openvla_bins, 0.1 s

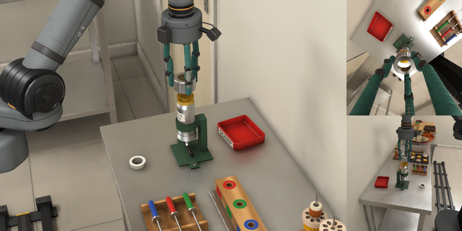R 30 -87 1519, 5 82 57, 24 54 -81, 56. Camera 1031, -5 -82 -57

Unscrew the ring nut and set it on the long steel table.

127 129 125 128 128 128 95
